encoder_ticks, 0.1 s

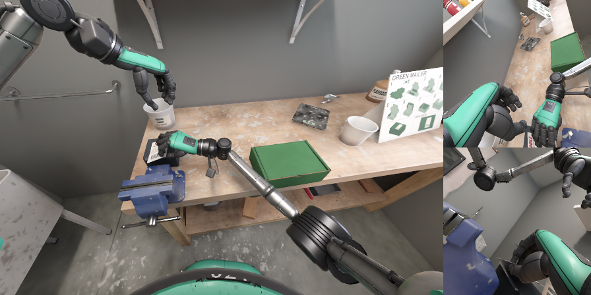R joints 37 -1 -46 69 113 -46 -88, 437 243 109, 1 83 -56, -1 56 83, 0, tips 15 34 125, 21 44 119, 5 44 116, -12 69 122, -28 71 109. L joints 67 61 -38 117 84 -84 7, 454 191 300, 5 1 -100, -74 67 -3, 26, tips 15 -26 124, 21 -67 125, 4 -67 125, -13 -68 121, -28 -70 109. Torso joints 324. Base. Head 4 43. Camera 105 6 501, 69 5 -72, 7 -100 0
2464,2036,1520,2836,3339,1520,1049,0,15,34,125,21,44,119,5,44,116,-12,69,122,-28,71,109,2816,2739,1618,3377,3008,1097,2123,26,15,-26,124,21,-67,125,4,-67,125,-13,-68,121,-28,-70,109,324,0,0,2048,2093,2540

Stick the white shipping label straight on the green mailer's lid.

2474,2054,1516,2878,3326,1531,1097,0,16,45,122,20,39,116,5,42,115,-12,69,122,-28,71,109,2816,2739,1618,3377,3008,1097,2123,25,15,-26,125,21,-66,126,4,-67,125,-13,-68,121,-28,-70,109,324,0,0,2048,2093,2540
